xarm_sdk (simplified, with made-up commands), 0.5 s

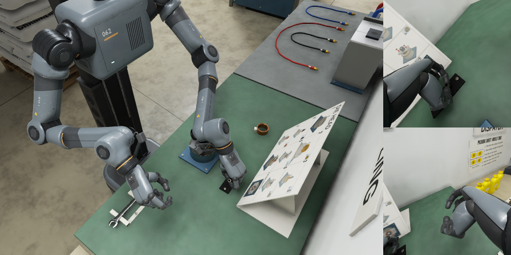R 571 -283 183, 51 50 -70, 71 -70 1, 9, tips 17 28 108, 26 64 109, 6 44 75, -13 40 66. L 643 -47 15, 1 1 -100, -97 23 0, 1, tips 17 -32 107, 25 -57 109, 6 -44 69, -13 -40 61. Base. Camera 871 -518 918, -43 49 -76, 78 63 -3
right.set_servo_cartesian([570.6, -282.6, 183.3, 179.3, -45.3, 45.8])
right.set_gripper_position(81)
right.move_thumb(17.2, 28.2, 107.6)
right.move_index(25.5, 64.1, 108.6)
right.move_middle(5.6, 43.6, 74.7)
right.move_ring(-13.1, 40.0, 66.3)
left.set_servo_cartesian([642.6, -46.7, 15.4, -179.8, 0.8, -103.5])
left.set_gripper_position(13)
left.move_thumb(17.3, -32.4, 107.1)
left.move_index(24.8, -56.7, 109.2)
left.move_middle(5.6, -44.0, 69.4)
left.move_ring(-13.2, -40.4, 61.3)
base.move(0.0, 0.0, 0.0)

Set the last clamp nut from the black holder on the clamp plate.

right.set_gripper_position(77)
right.move_thumb(17.3, 28.4, 107.5)
right.move_index(25.2, 64.2, 108.5)
right.move_middle(5.6, 44.2, 74.3)
right.move_ring(-13.1, 40.0, 66.4)
left.set_servo_cartesian([642.6, -46.2, 33.4, -179.8, 0.8, -103.5])
left.set_gripper_position(0)
left.move_thumb(18.0, -35.7, 106.1)
left.move_index(24.9, -54.1, 107.2)
left.move_middle(5.6, -44.1, 64.9)
left.move_ring(-13.2, -40.9, 58.3)
base.move(0.1, 0.0, 0.0)
